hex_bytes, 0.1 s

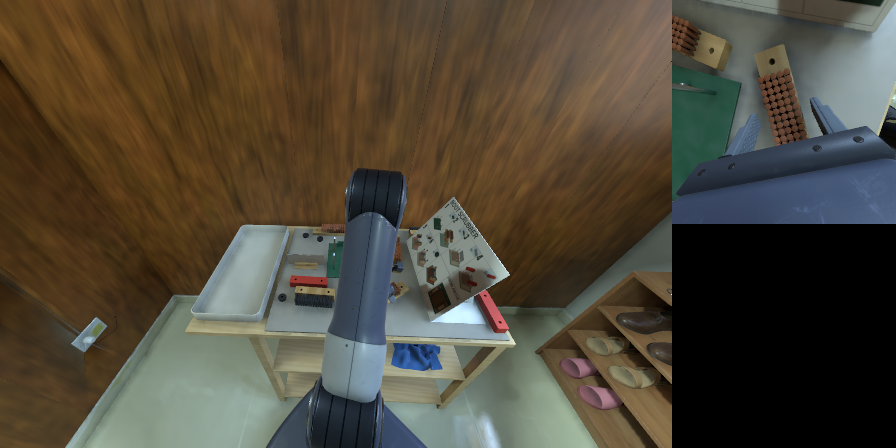R 185 711 509, 40 89 23, 48 1 -88, 73. Base. Camera 1566, 0 61 79, 100 0 0

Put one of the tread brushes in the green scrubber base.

8017FF809800800800550800800800
